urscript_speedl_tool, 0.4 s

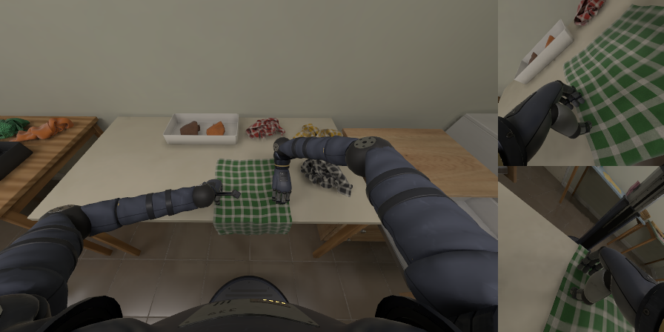R 149 646 372, 0 100 0, 2 0 -100, 40, tips 15 19 124, 21 74 126, 4 74 125, -13 75 122, -27 77 109. L -132 647 363, 0 100 0, 3 0 -100, 40, tips 15 -20 125, 21 -74 125, 4 -74 125, -13 -75 122, -27 -77 110. Base. Head 0 50. Camera 1473, 0 77 64, 100 0 0

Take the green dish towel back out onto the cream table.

speedl(in_tool([0.000, 0.000, 0.015, 0.00, 0.00, -0.03]), a=5) # right
rq_move(150) # right
set_thumb([0.000, 0.000, 0.000]) # right
set_index([0.000, 0.000, 0.000]) # right
set_middle([0.000, 0.000, 0.000]) # right
set_ring([0.000, 0.000, 0.000]) # right
set_little([0.000, 0.000, 0.000]) # right
speedl(in_tool([0.000, -0.002, 0.016, 0.00, 0.00, 0.00]), a=5) # left
rq_move(148) # left
set_thumb([0.000, 0.000, 0.000]) # left
set_index([0.000, 0.000, 0.000]) # left
set_middle([0.000, 0.000, 0.000]) # left
set_ring([0.000, 0.000, 0.000]) # left
set_little([0.000, 0.000, 0.000]) # left
set_base([0.000, 0.000, 0.000])
set_head([0.00, 0.00])
